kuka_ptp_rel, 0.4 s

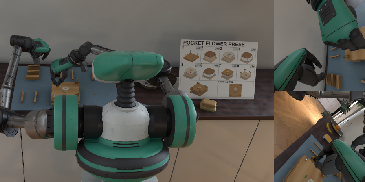R joints 110 -2 -88 68 107 -52 -35, 523 238 124, 14 11 -98, -13 99 9, 0, tips 15 41 123, 17 53 124, 7 45 62, -10 43 56, -22 42 51. L joints 58 49 -8 101 70 -81 -42, 622 316 184, 42 13 -90, -54 83 -14, 5, tips 15 -33 124, 15 -61 126, 6 -43 74, -10 -40 66, -21 -39 60. Torso joints 127. Base. Camera -918 218 1184, 78 -19 -60, -15 -98 12

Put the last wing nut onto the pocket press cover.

R: PTP_REL {A1 -0.83, A2 -2.35, A3 -1.86, A4 -1.81, A5 -2.24, A6 2.01, A7 4.13}
R: GRIP(0.1)
R: SET_thumb({thumb_x -0.8, thumb_y -2.7, thumb_z 1.7})
R: SET_index({index_x -0.9, index_y 1.7, index_z 1.6})
L: PTP_REL {A1 -0.08, A2 0.02, A3 0.03, A4 0.02, A5 0.01, A6 0.03, A7 -0.02}
L: GRIP(4.4)
